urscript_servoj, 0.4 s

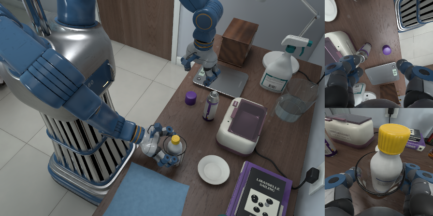R joints 14 74 1 109 -23 -62 66, 558 -97 871, 85 31 -42, 35 -94 0, 70, tips 0 -47 116, 15 47 117, -16 46 117. L joints -29 54 -36 88 11 46 -16, 539 129 1025, 0 0 -100, -97 24 0, 67, tips 0 46 116, 15 -45 117, -15 -44 117. Torso joints 292. Camera 721 -500 1631, -28 56 -78, 88 47 1
servoj([0.2471, 1.2848, 0.0172, 1.9027, -0.3980, -1.0768, 1.1486]) # right
rq_move(99) # right
set_thumb([0.000, -0.047, 0.116]) # right
set_index([0.015, 0.047, 0.117]) # right
set_middle([-0.016, 0.046, 0.117]) # right
servoj([-0.5007, 0.9368, -0.6228, 1.5378, 0.1885, 0.8098, -0.2853]) # left
rq_move(105) # left
set_thumb([0.000, 0.046, 0.116]) # left
set_index([0.015, -0.045, 0.117]) # left
set_middle([-0.015, -0.044, 0.117]) # left
set_torso([0.292])

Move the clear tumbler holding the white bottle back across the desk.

servoj([0.2401, 1.2482, 0.0223, 1.9360, -0.3872, -1.0731, 1.1444]) # right
rq_move(132) # right
set_thumb([0.000, -0.028, 0.111]) # right
set_index([0.015, 0.028, 0.114]) # right
set_middle([-0.016, 0.030, 0.115]) # right
servoj([-0.6146, 1.0141, -0.8195, 1.5395, 0.4221, 0.8489, 0.3873]) # left
rq_move(104) # left
set_thumb([0.000, 0.045, 0.115]) # left
set_torso([0.291])
